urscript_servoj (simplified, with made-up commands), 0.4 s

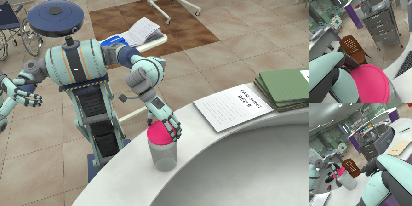R joints 70 34 -13 117 -95 87 -93, 471 -104 1421, -11 90 -41, 99 10 -4, 96, tips 15 -12 123, 21 106 124, 4 106 125, -13 107 122. L joints 99 31 -66 60 48 -98 55, 717 330 1287, 1 -1 -100, -79 -61 0, 96, tips 15 16 121, 22 -111 121, 4 -112 123, -12 -107 122. Torso joints 491. Camera 1394 244 2011, -76 8 -65, 21 97 -12
right: servoj([1.2166, 0.6017, -0.2354, 2.0415, -1.6613, 1.5178, -1.6279])
right: rq_move(0)
right: set_thumb([0.015, -0.012, 0.123])
right: set_index([0.021, 0.106, 0.124])
right: set_middle([0.004, 0.106, 0.125])
right: set_ring([-0.013, 0.107, 0.122])
left: servoj([1.7292, 0.5496, -1.1492, 1.0478, 0.8394, -1.7188, 0.9599])
left: rq_move(0)
left: set_thumb([0.015, 0.016, 0.121])
left: set_index([0.022, -0.111, 0.121])
left: set_middle([0.004, -0.112, 0.123])
left: set_ring([-0.012, -0.107, 0.122])
set_torso([0.491])

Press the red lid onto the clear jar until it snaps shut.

right: servoj([1.2156, 0.6022, -0.2344, 2.0403, -1.6603, 1.5174, -1.6297])
left: servoj([1.7277, 0.5399, -1.1490, 1.0426, 0.8333, -1.7094, 0.9627])
left: rq_move(1)
left: set_thumb([0.012, -0.023, 0.124])
left: set_index([0.020, -0.081, 0.127])
left: set_middle([0.005, -0.098, 0.125])
left: set_ring([-0.011, -0.095, 0.125])
